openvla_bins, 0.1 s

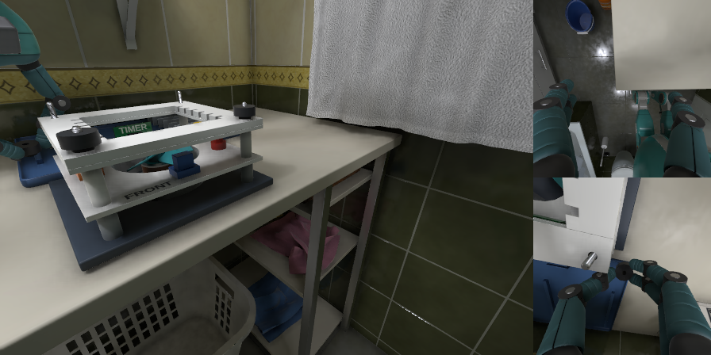R -298 -46 301, -6 87 49, -50 40 -77, 16, tips 0 -16 145, 12 18 147, -12 17 146. L -394 10 -41, 0 90 44, 76 -29 58, 126, tips 0 75 145, 12 -74 147, -12 -74 147. Base. Head -40 26. Camera 895, 0 -90 -44

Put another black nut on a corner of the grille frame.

129 125 123 132 102 112 3 128 128 128 128 128 128 128 128 128 128 128 128 128 128 128 255 128 128 128 128 128 128 128 128 128 128 128 128 128 128
